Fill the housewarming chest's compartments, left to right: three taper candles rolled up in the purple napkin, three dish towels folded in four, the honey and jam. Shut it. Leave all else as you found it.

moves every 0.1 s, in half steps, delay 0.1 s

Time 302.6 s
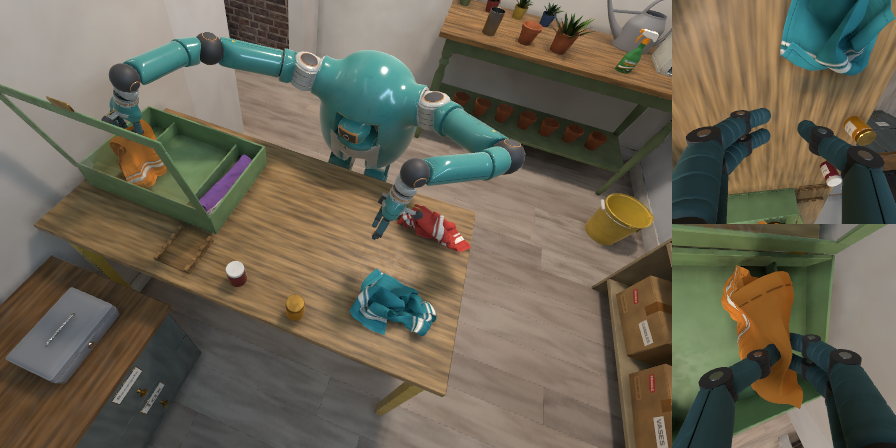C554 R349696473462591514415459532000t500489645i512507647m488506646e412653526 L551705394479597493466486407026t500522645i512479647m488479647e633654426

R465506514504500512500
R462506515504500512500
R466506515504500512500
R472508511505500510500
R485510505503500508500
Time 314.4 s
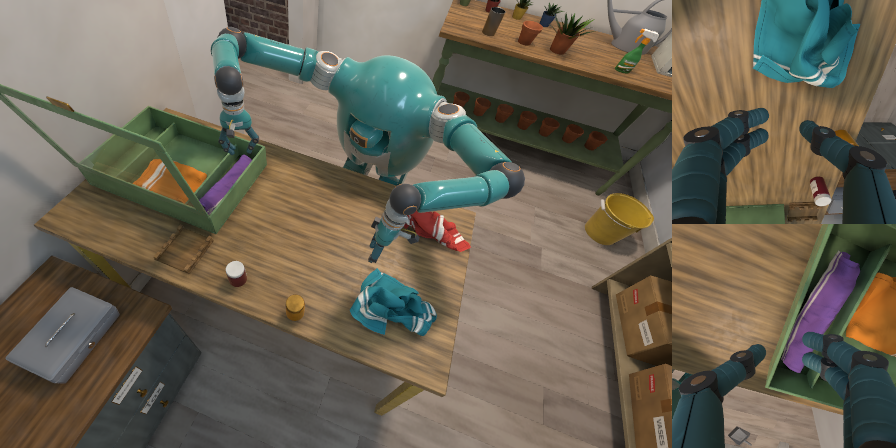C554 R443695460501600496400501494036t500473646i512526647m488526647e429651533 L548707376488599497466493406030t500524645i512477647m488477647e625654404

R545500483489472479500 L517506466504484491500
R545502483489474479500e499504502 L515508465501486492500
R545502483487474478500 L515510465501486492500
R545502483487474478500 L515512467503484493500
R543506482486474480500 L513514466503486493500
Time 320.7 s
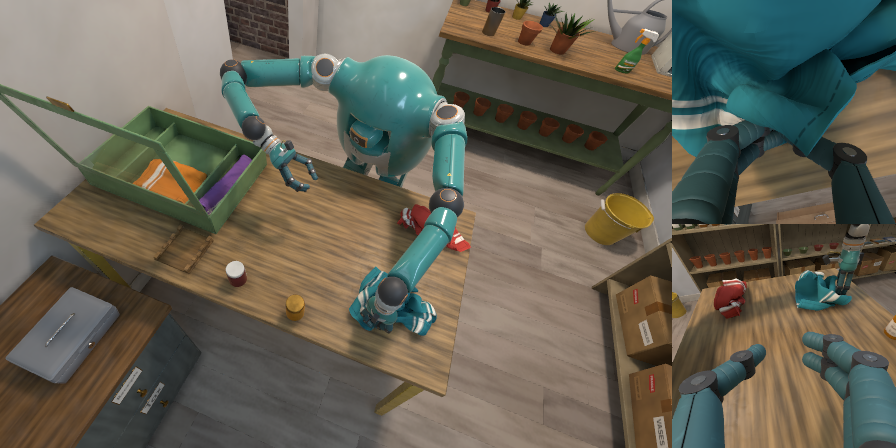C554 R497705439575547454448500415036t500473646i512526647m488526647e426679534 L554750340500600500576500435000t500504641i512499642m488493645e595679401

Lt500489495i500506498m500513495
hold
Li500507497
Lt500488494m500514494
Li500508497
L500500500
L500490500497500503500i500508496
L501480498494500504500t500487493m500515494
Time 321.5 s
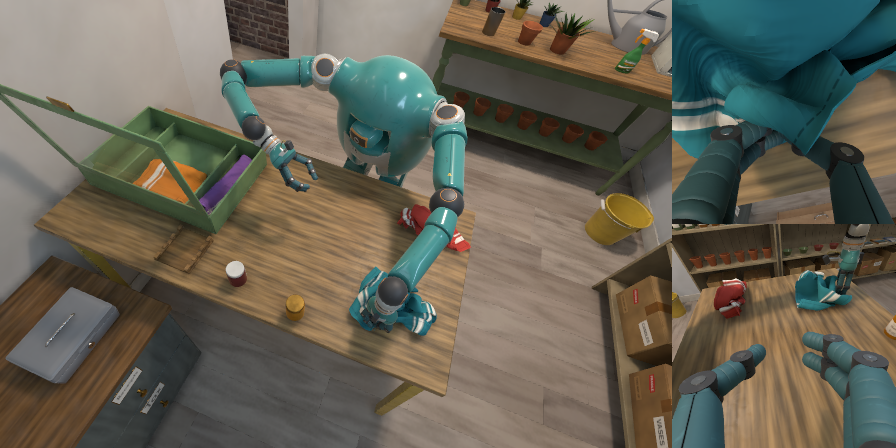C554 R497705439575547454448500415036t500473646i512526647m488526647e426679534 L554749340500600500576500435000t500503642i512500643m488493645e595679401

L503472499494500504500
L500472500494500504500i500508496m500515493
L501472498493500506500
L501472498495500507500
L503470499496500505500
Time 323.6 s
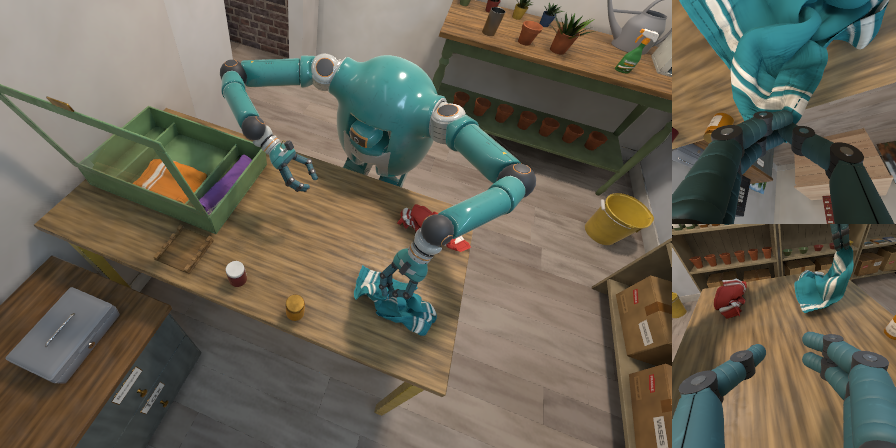C554 R497705439575547454448500415036t500473646i512526647m488526647e426679534 L557708349470592473566500425000t500503642i512500643m488494646e637656407

L501434541492514510500
L499438547495516509500
L496440550497516507500
L495440552497516507500
L495442552497516507500
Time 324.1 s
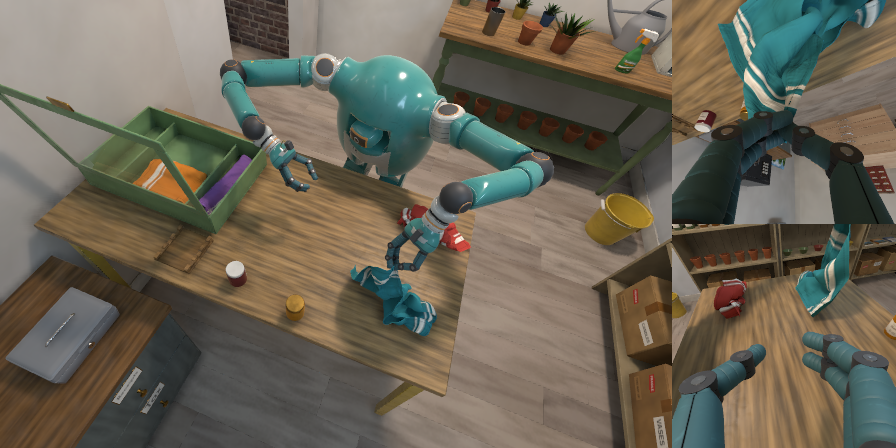C554 R497705439575547454448500415036t500473646i512526647m488526647e426679534 L557691360458586472556500417000t500503642i512500643m488494645e647651413

L495442552497516507500
L493442553497516507500
L493442553497516507500
L494442554497516507500
L494442554497516507500
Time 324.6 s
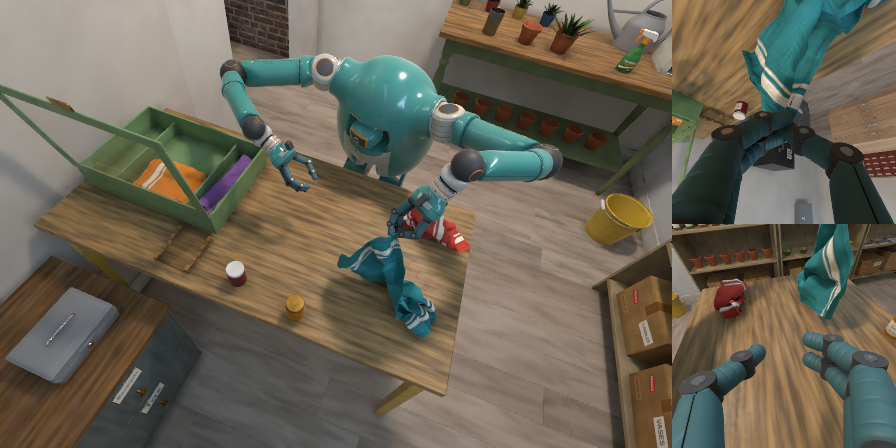C554 R497705439575547454448500415036t500473646i512526647m488526647e426679534 L556675374448582476543501410000t500503642i512500643m488494645e652648417

L494444554497516507500e509484514
L493442551497516507500e506486511
L493442551497516507500e503484510
L494442554498518506500e502486507
L495444552498516506500
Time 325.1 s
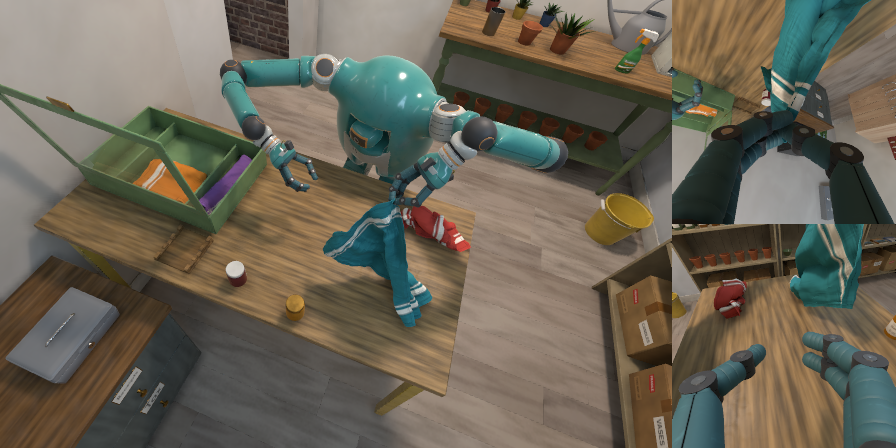C554 R497705439575547454448500415036t500473646i512526647m488526647e426679534 L554659389440578481530500405000t500503642i512500643m488494645e655644421

L495446547497516507500
L494452543499514508500
L496458537500512506500
L496462533500510504500
L497466531500510504500
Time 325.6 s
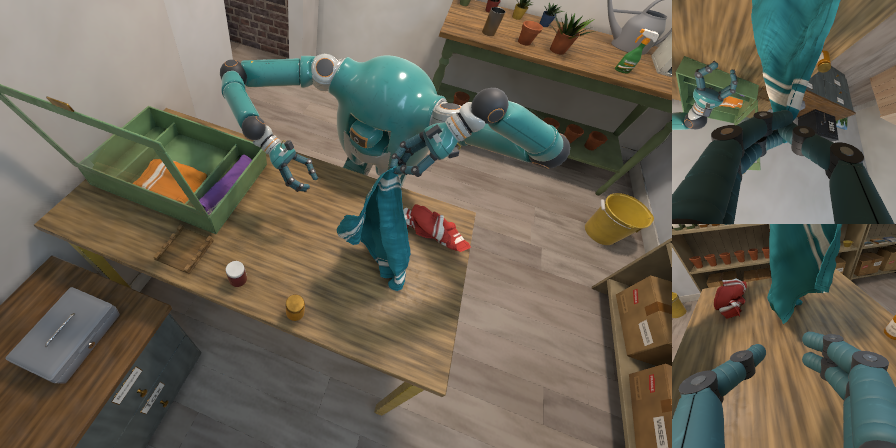C554 R497705439575547454448500415036t500473646i512526647m488526647e426679534 L553645401433574489517500401000t500503642i512500643m488494645e654641422

L497466531499510504500
L497466529499510504500
L498468527500510504500
L498480516
hold
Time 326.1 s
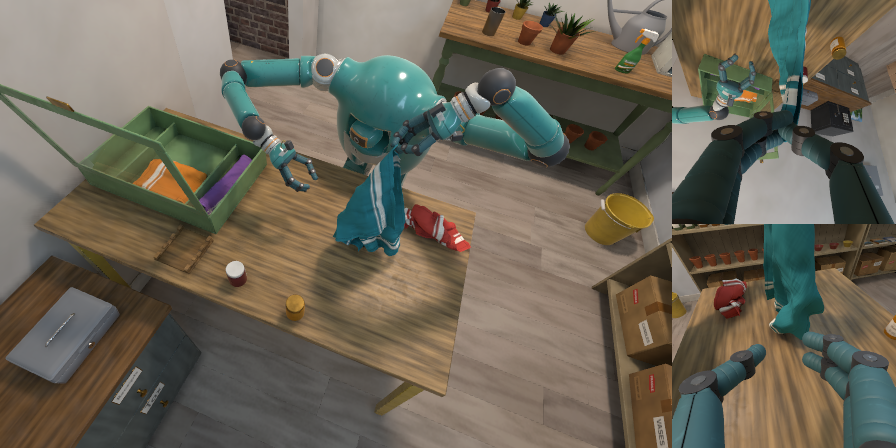C554 R497705439575547454448500415036t500473646i512526647m488526647e426679534 L552636409430571495508500400000t500503642i512500643m488494645e653640421

hold
hold
hold
hold
hold
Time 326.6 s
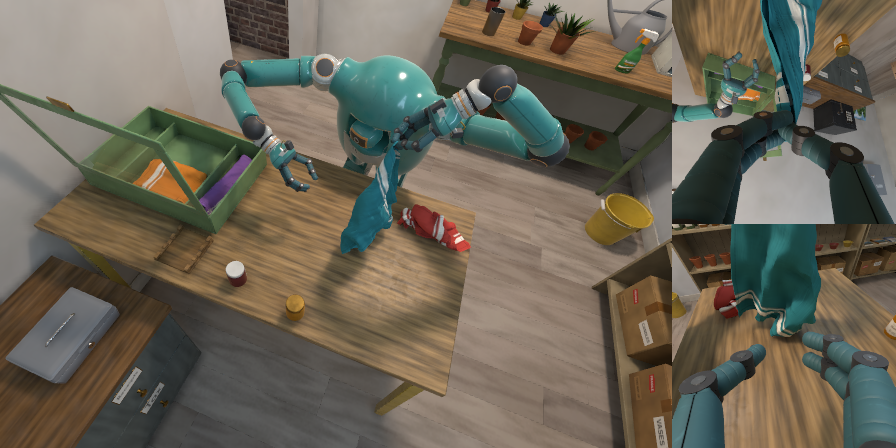C554 R497705439575547454448500415036t500473646i512526647m488526647e426679534 L552635410429571495507500400000t500503642i512500643m488494645e652639421

hold
hold
hold
hold
hold
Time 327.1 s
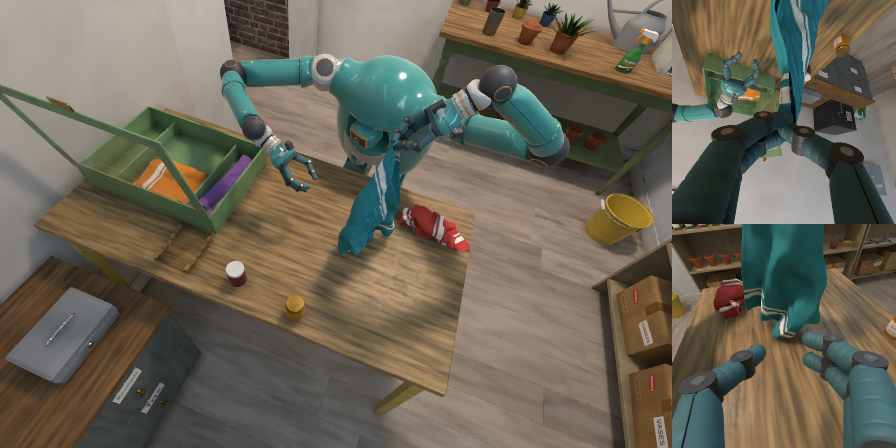C554 R497705439575547454448500415036t500473646i512526647m488526647e426679534 L552635410429571495507500400000t500503642i512500643m488494645e652639421

hold
hold
hold
hold
hold
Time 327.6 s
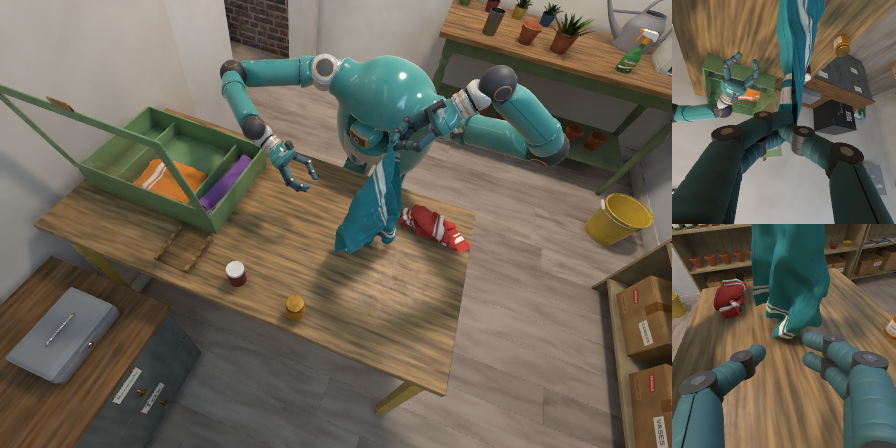C554 R497705439575547454448500415036t500473646i512526647m488526647e426679534 L552635410429571495507500400000t500503642i512500643m488494645e652639421

hold
hold
hold
hold
hold
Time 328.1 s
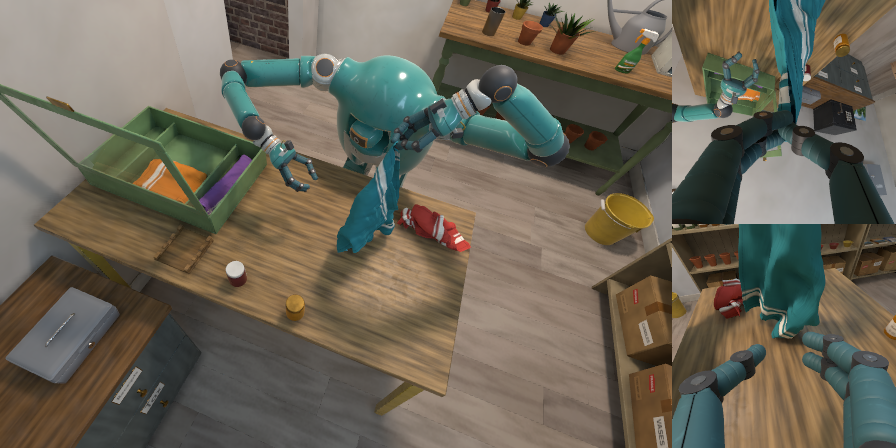C554 R497705439575547454448500415036t500473646i512526647m488526647e426679534 L552635410429571495507500400000t500503642i512500643m488494645e652639421

hold
hold
hold
hold
hold
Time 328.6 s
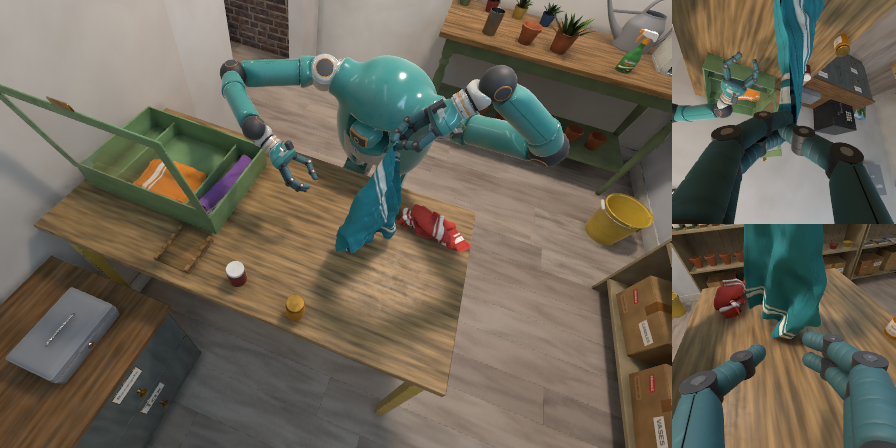C554 R497705439575547454448500415036t500473646i512526647m488526647e426679534 L552635410429571495507500400000t500503642i512500643m488494645e652639421

hold
hold
hold
hold
hold
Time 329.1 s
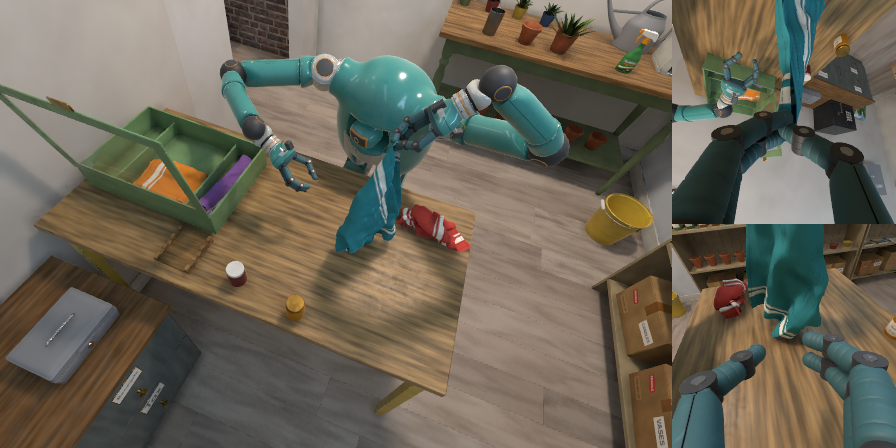C554 R497705439575547454448500415036t500473646i512526647m488526647e426679534 L552635410429571495507500400000t500503642i512500643m488494645e652639421

hold
hold
hold
hold
hold
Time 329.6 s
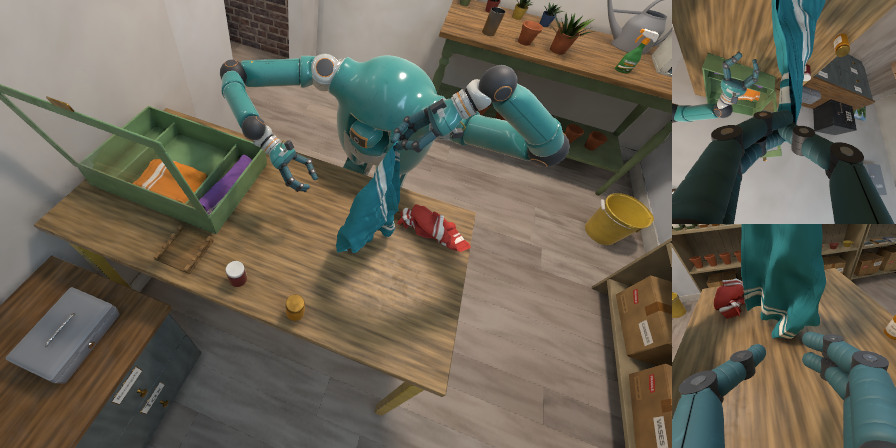C554 R497705439575547454448500415036t500473646i512526647m488526647e426679534 L552635410429571495507500400000t500503642i512500643m488494645e652639421

hold
hold
hold
hold
hold
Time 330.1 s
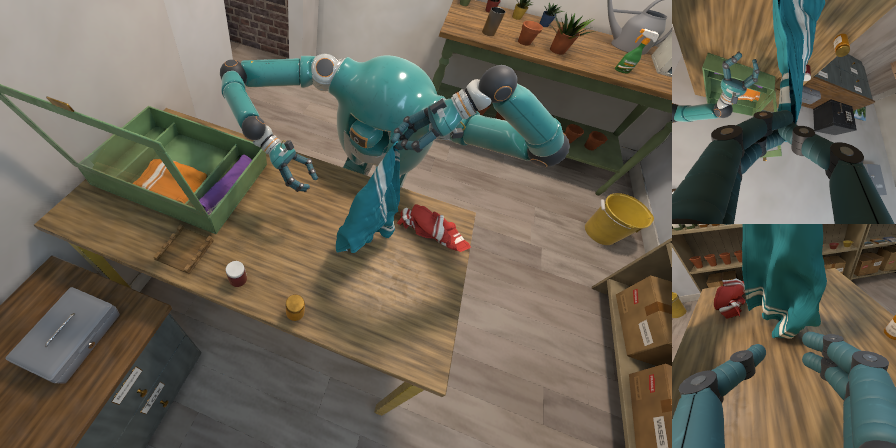C554 R497705439575547454448500415036t500473646i512526647m488526647e426679534 L552635410429571495507500400000t500503642i512500643m488494645e652639421

hold
hold
hold
hold
hold
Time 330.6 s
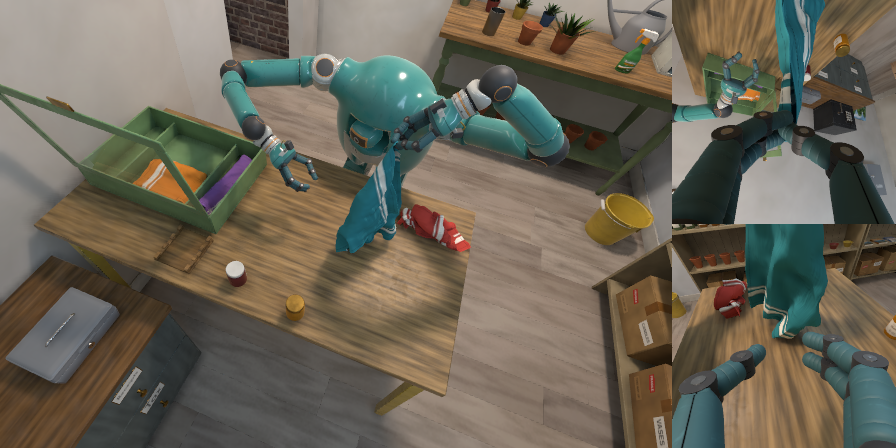C554 R497705439575547454448500415036t500473646i512526647m488526647e426679534 L552635410429571495507500400000t500503642i512500643m488494645e652639421

hold
R504504501 L496496499500492500500
R506508502499500497500 L493492495500484500500
R507510503 L491490495500480500500
R507510503499500497500 L491490495500480500500
R509510504497500497500 L493490495500480500500
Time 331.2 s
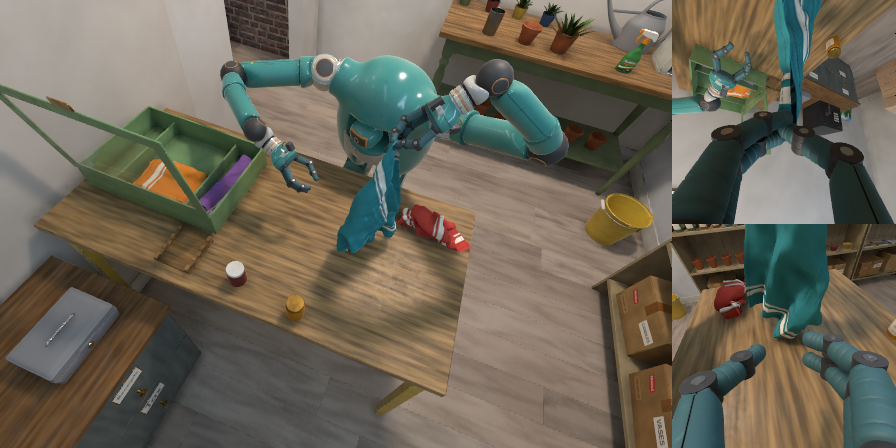C554 R499707439576546454448500415036t500473646i512526647m488526647e426680535 L550634409431571487518500402000t500503642i512500643m488494645e651638421

R509510504 L493492495498480499500
R507510503499500497500 L491490495498478499500
R507510503499500497500 L491490495500478500500
R507508503499502497500 L491490495500480500500
R507508503499502497500 L491492495500480500500
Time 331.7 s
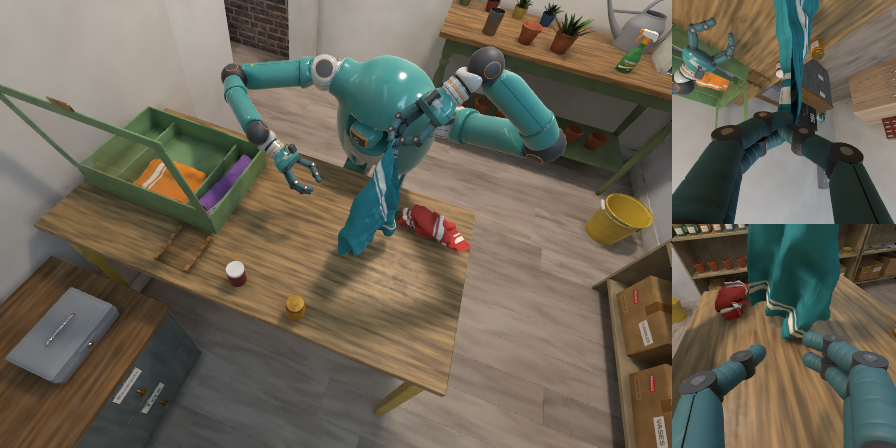C554 R501710440577543453448500415036t500473646i512526647m488526647e427683535 L548631407435571474537500407000t500503642i512500643m488494645e647635419

R507510503499500497500 L491490495499480502500
R507510503497500497500 L491492495500480500500
R507510503 L491490495500480500500
R507510503499502497500 L491490495500480500500e482480502
R507510503499502497500 L491490495500480500500
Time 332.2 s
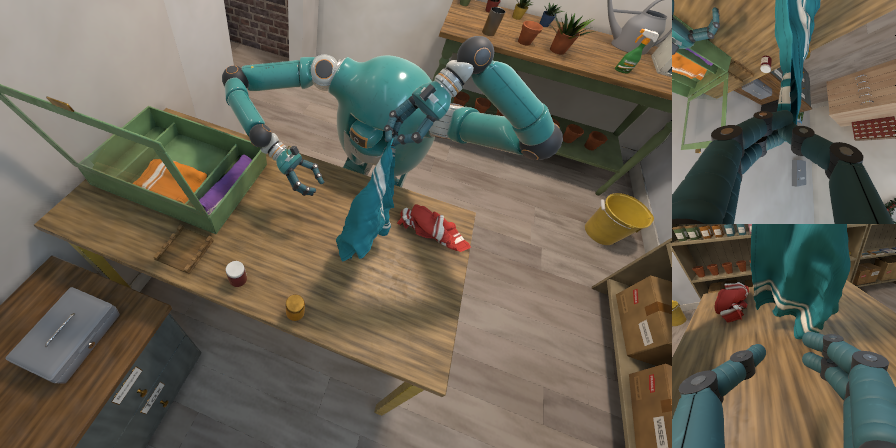C554 R503712441578540452447500415036t500473646i512526647m488526647e427685536 L546629405440571462554500416000t500503642i512500643m488494645e642632418

R507510505499500497500 L493490495500480500500
R507510505499500497500e499504502 L491492495500480500500t500487493
R507508503497500497500e499504502 L491492495500480500500
R507508503 L491492495500480500500i500509496
R507510503499500497500 L491488495500480500500
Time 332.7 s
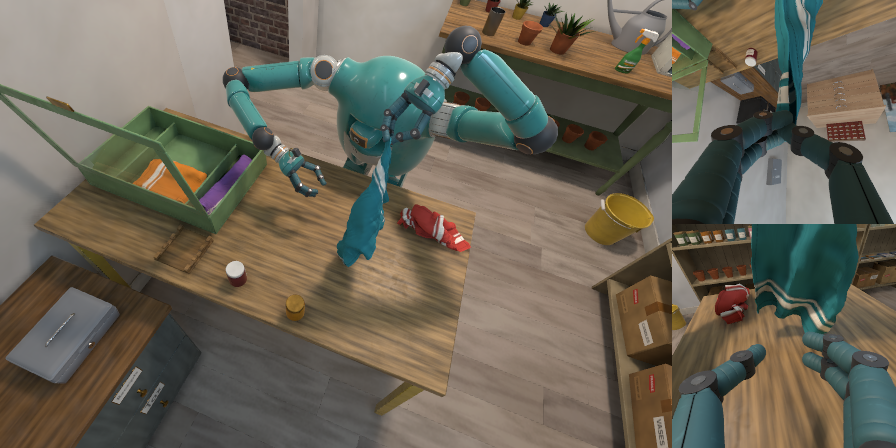C554 R505714441579537451447500415036t500473646i512526647m488526647e427687537 L544627404449571452568500427000t500502642i512500643m488494645e636627418

R507512503499502497500 L491490495500480500500
R507510503499502497500 L491492495500480500500t500487493i500509495m500515493
R507508503499500497500 L492490493500478500500
R507510503499500497500 L490490494500478500500
R506510502499502497500 L490490494498480499500
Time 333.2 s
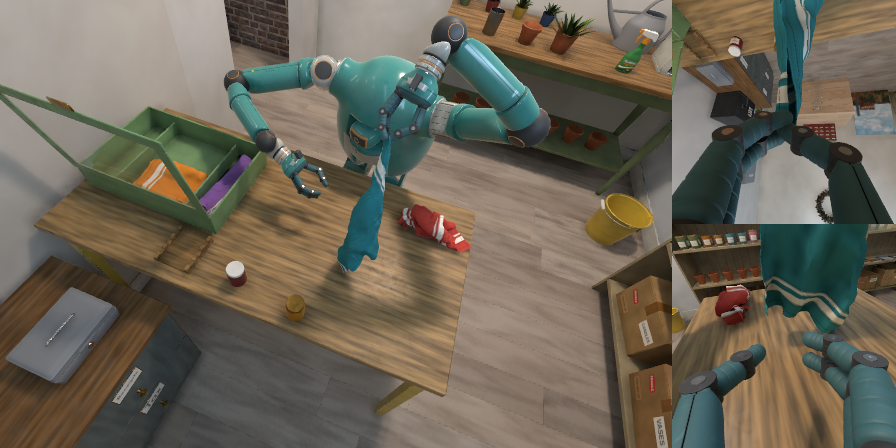C554 R507717442579535450446500416036t500473646i512526647m488526647e427690537 L542624402459571443581500442000t500502642i512500644m488495646e628623419

R507510503497502497500 L491492495498480499500
R509508504497500497500 L491492495500480500500
R507508503499500497500 L491490495499480502500
R507510503499500497500 L491490495499480502500
R507510503499500497500 L492492493500482500500
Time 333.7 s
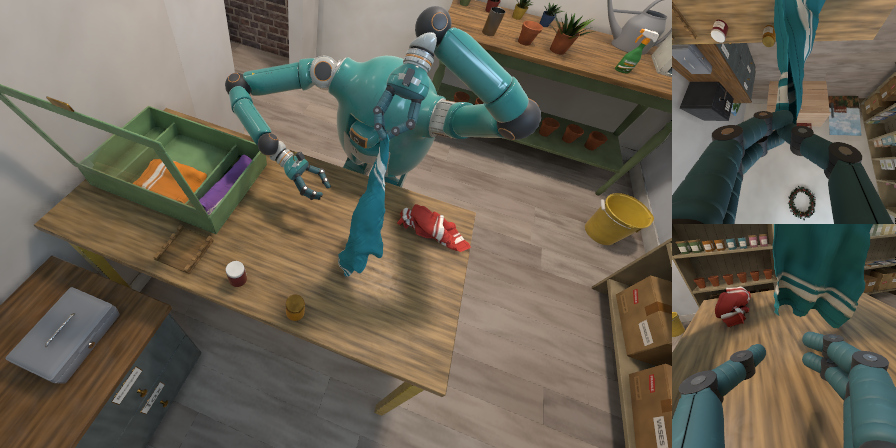C554 R509719443580532449446500416036t500473646i512526647m488526647e428693538 L540621400470571436591500458000t500502642i512500644m488495646e620618420

R504506501 L495494496500488500500
hold
hold
hold
hold
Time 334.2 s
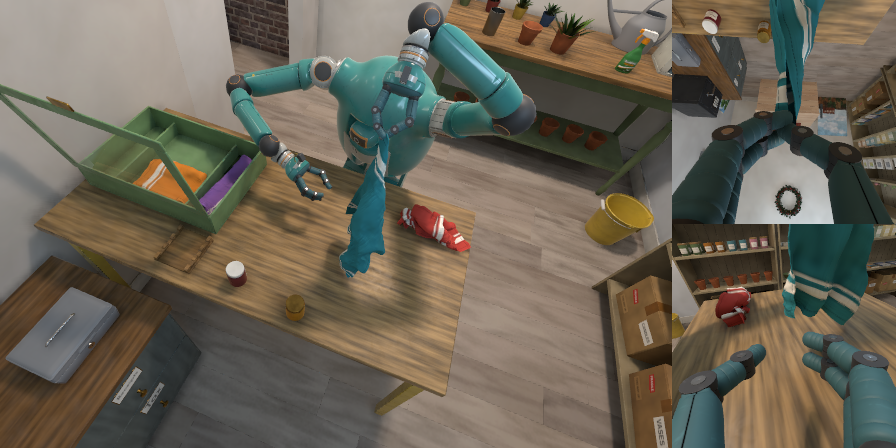C554 R510721443580531448446500416036t500473646i512526647m488526647e428695538 L539620399475570434593500465000t500502642i512500644m488495646e617617421

hold
hold
hold
hold
hold
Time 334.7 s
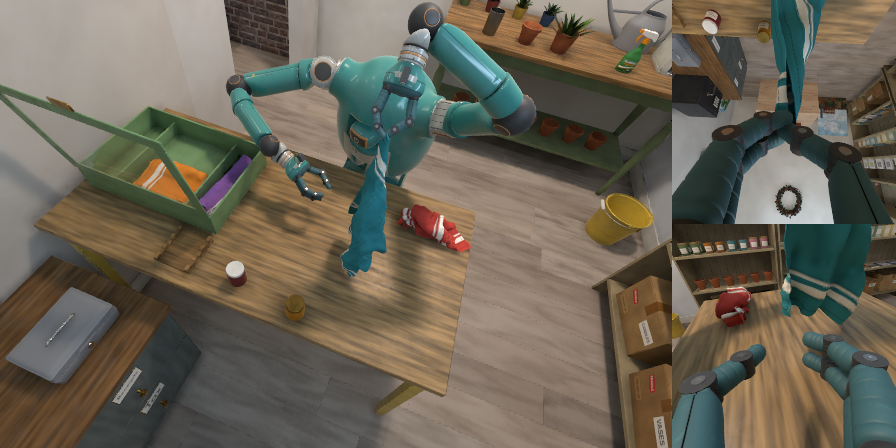C554 R510721443580531449446500416036t500473646i512526647m488526647e428695538 L539620399475570434593500464000t500502642i512500644m488495646e617617421

hold
hold
hold
hold
hold
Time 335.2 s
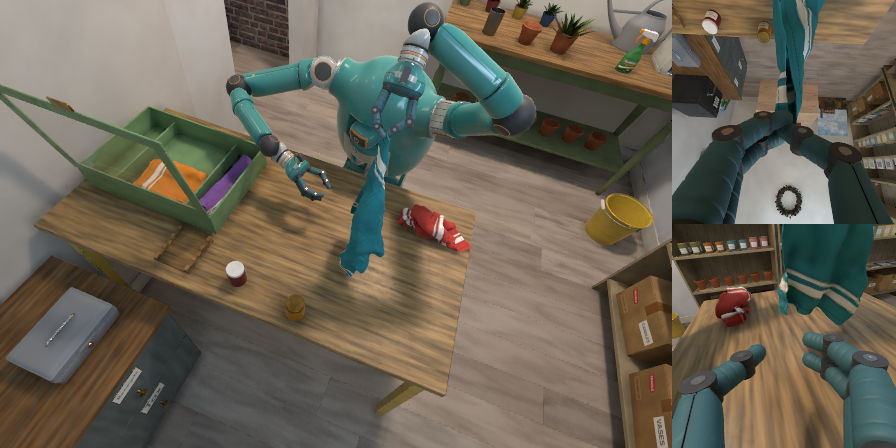C554 R510721443580531449446500416036t500473646i512526647m488526647e428695538 L539620399475570434593500464000t500502642i512500644m488495646e617617421

hold
hold
hold
hold
hold
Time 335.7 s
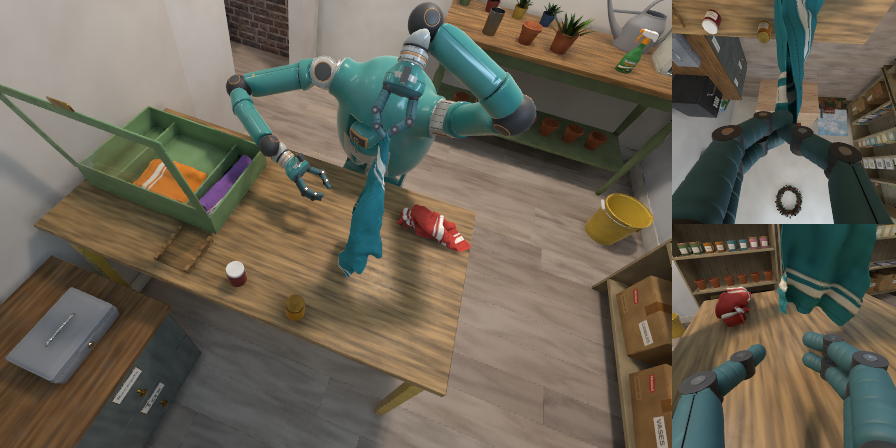C554 R510721443580531449446500416036t500473646i512526647m488526647e428695538 L539620399475570434593500464000t500502642i512500644m488495646e617617421

hold
hold
hold
hold
hold
hold
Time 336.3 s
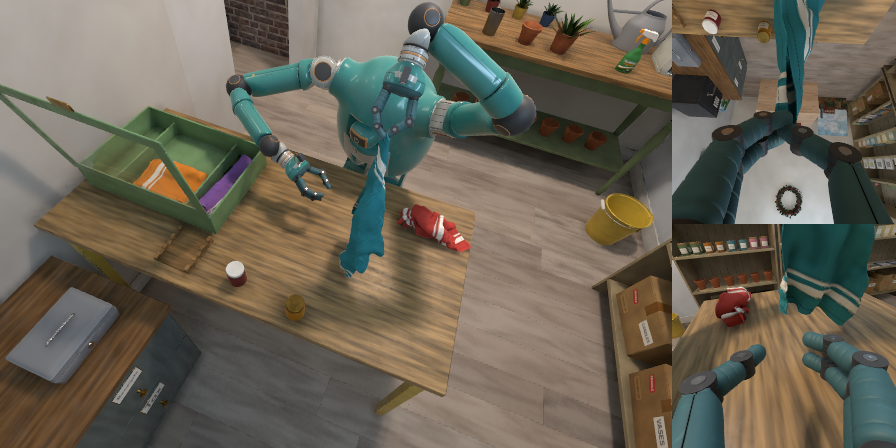C554 R510721443580531449446500416036t500473646i512526647m488526647e428695538 L539620399475570434593500464000t500502642i512500644m488495646e617617421

hold
hold
hold
hold
hold
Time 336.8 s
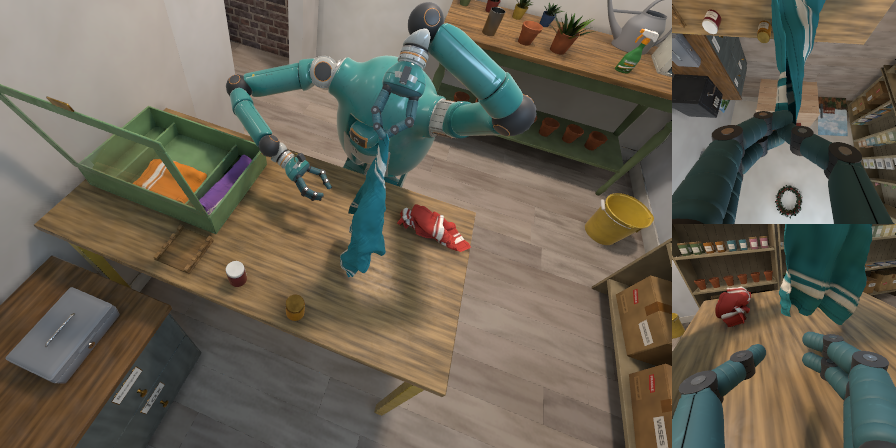C554 R510721443580531449446500416036t500473646i512526647m488526647e428695538 L539620399475570434593500464000t500502642i512500644m488495646e617617421

hold
hold
hold
hold
hold
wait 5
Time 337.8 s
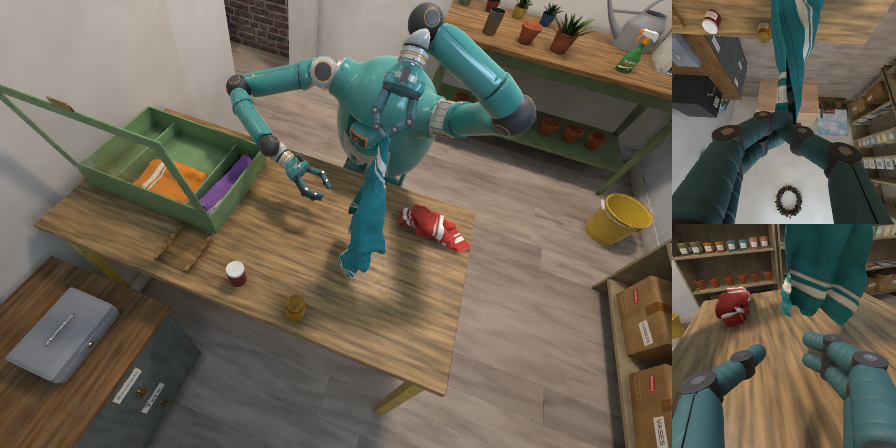C554 R510721443580531449446500416036t500473646i512526647m488526647e428695538 L539620399475570434593500464000t500502642i512500644m488495646e617617421

hold
hold
hold
hold
hold
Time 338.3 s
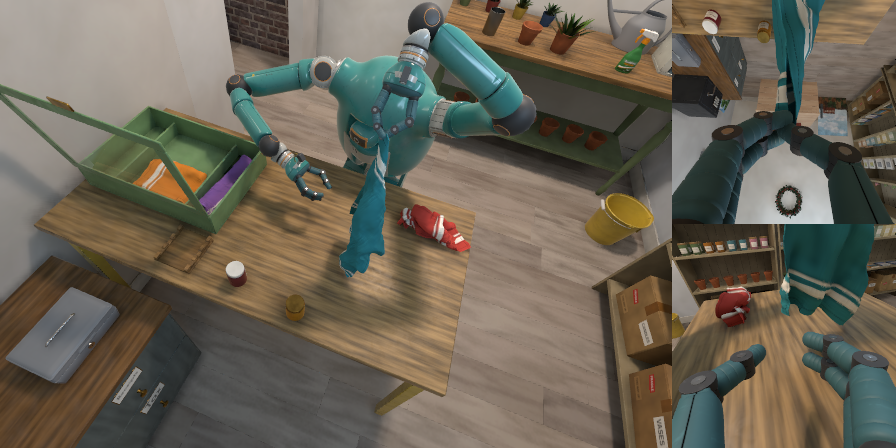C554 R510721443580531449446500416036t500473646i512526647m488526647e428695538 L539620399475570434593500464000t500502642i512500644m488495646e617617421

hold
hold
hold
hold
hold
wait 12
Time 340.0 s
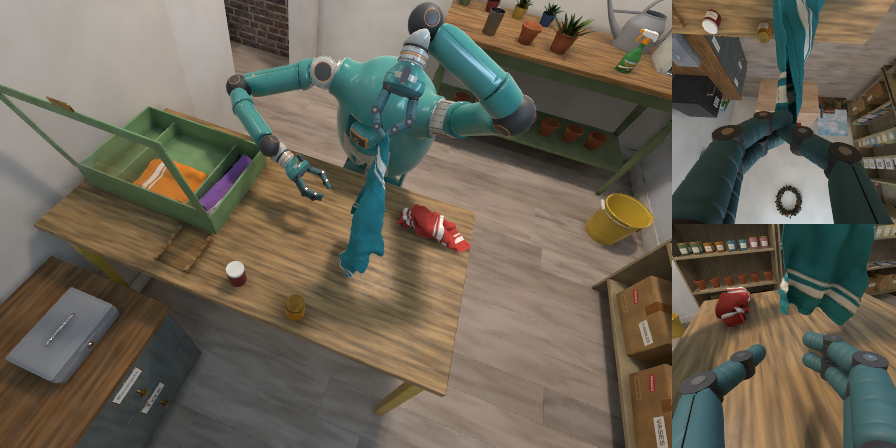C554 R510721443580531449446500416036t500473646i512526647m488526647e428695538 L539620399475570434593500464000t500502642i512500644m488495646e617617421

hold
hold
hold
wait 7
R515500484499494497500
R529498468498486495500
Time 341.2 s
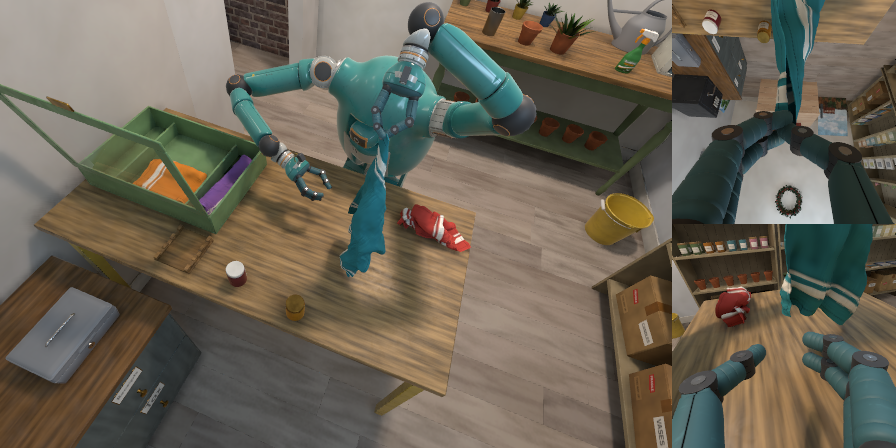C554 R510721443580531449446500416036t500473646i512526647m488526647e428695538 L539620399475570434593500464000t500502642i512500644m488495646e617617421

R537498460498482495500
R535498460499482497500
R535498460499482497500
R535500460497484497500
R535500460498484495500e530520439
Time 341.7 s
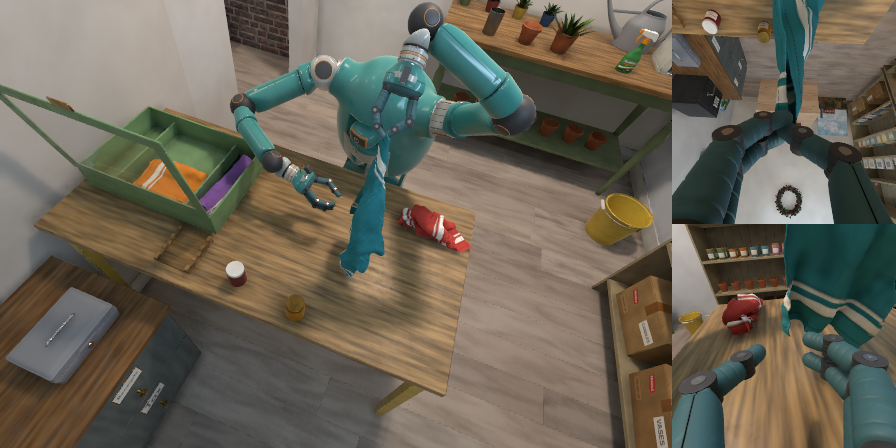C554 R520720433589527462461500408036t500473646i512526647m488526647e434703522 L539620399475570434593500464000t500502642i512500644m488495646e617617421

R531498463498484495500
R519498477499490497500
R507500492
hold
hold
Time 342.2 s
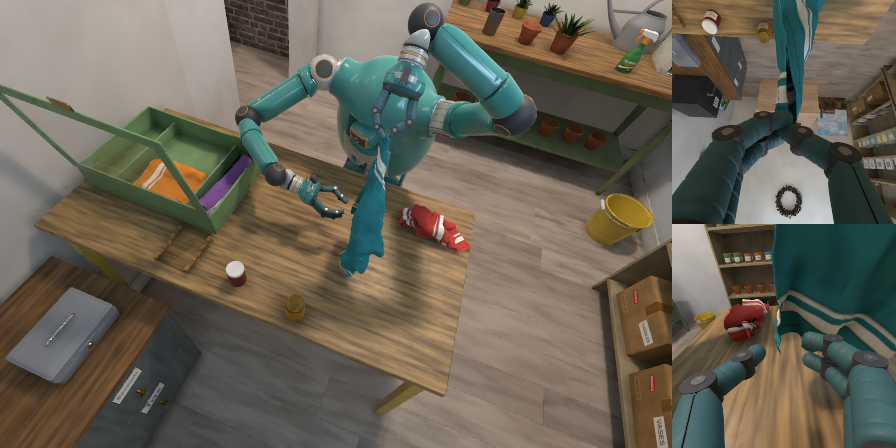C554 R525720426592524470469500405036t500473646i512526647m488526647e440707511 L539620399475571434593500464000t500502642i512500644m488495646e617617421

L500500500
hold
hold
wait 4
R502500501
R513502499
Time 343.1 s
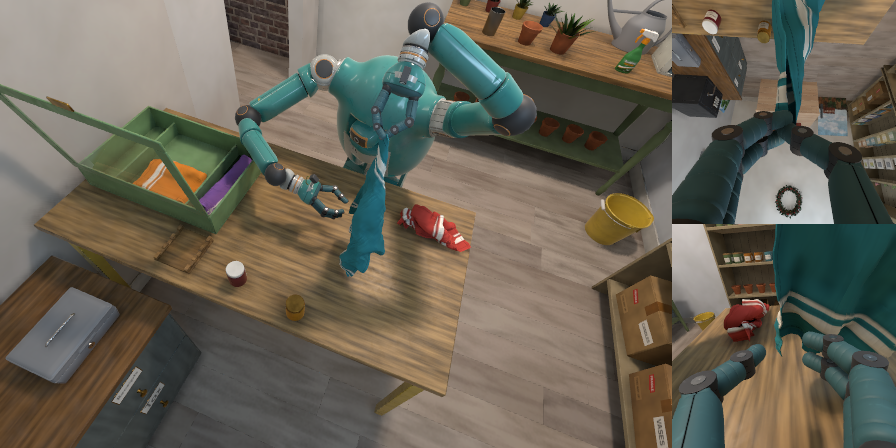C554 R525720427592524470469500405036t500473646i512526647m488526647e439707511 L539620399475570434593500464000t500502642i512500644m488495646e617617421

R526506495
R531506492
R530506494
R530506494
R527506496
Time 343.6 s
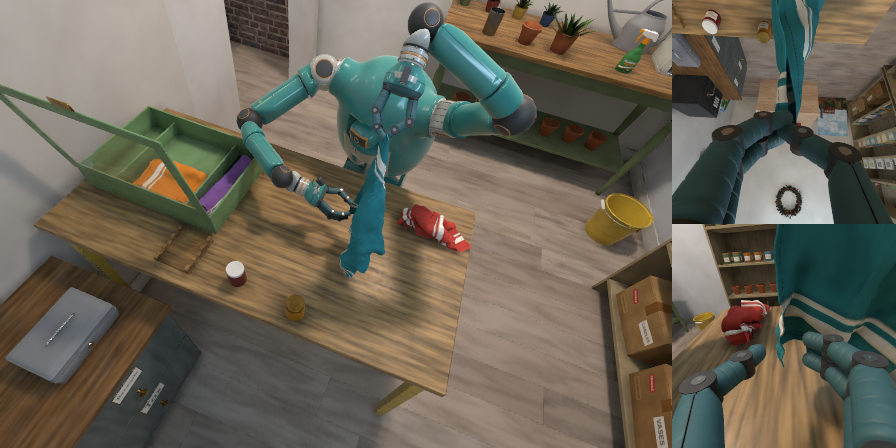C554 R531721425592524470469500405036t500473646i512526647m488526647e442708508 L539620399475570434593500464000t500502642i512500644m488495646e617617421

R517504496
hold
R500500500
hold
Rt500505500i500495500m500495500
Rt500506500m500494500
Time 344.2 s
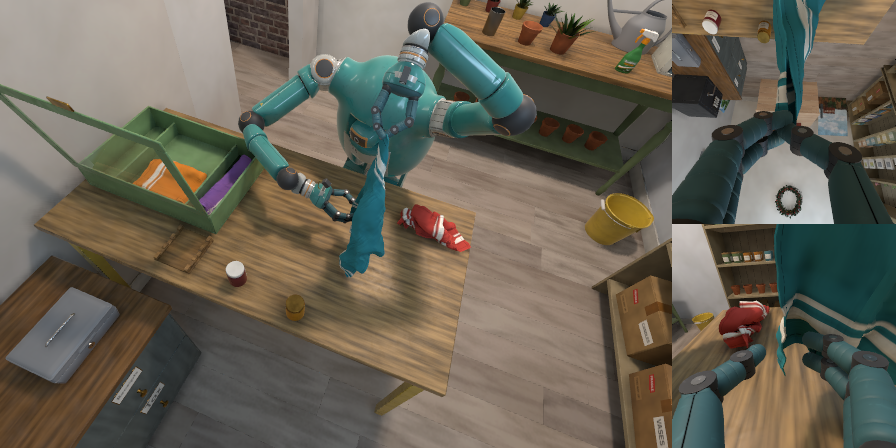C554 R534722425592524470469500405036t500473646i512526647m488526647e443708506 L539620399475570434593500464000t500502642i512500644m488495646e617617421

Rt500506500i500495500m500494500
Rt500506500i500495500m500494500
Rt500506500i500495500m500494500
Rt500506500i500495500m500494500
Rt500506500i500495500m500494500
